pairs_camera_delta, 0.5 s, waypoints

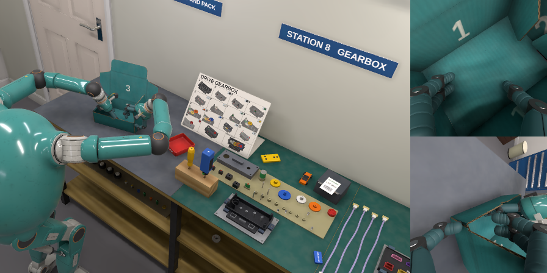R -379 -79 1898, -70 39 60, -61 -76 -22, 47, tips 0 -34 128, 12 28 130, -12 32 130. L -483 -106 2003, 25 53 81, 56 61 -56, 86, tips 0 52 145, 12 -50 147, -12 -51 147. Base. Camera 1273, 9 -76 -64

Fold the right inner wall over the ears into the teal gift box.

R: position x=+16 y=+19 z=+42 rotation rx=-18.7 ry=+5.6 rz=-27.8 grip=-7 thumb thumb_x=+0 thumb_y=+5 thumb_z=+0 index index_x=+0 index_y=-1 index_z=+0 middle middle_x=+0 middle_y=-2 middle_z=+0 | L: position x=-4 y=+13 z=+9 rotation rx=-0.4 ry=-0.6 rz=+0.9 grip=-14 thumb thumb_x=+0 thumb_y=-2 thumb_z=+1 index index_x=+0 index_y=+0 index_z=+0 middle middle_x=+0 middle_y=+11 middle_z=+1 | base forward=+0 left=+0 turn_left=+0.0
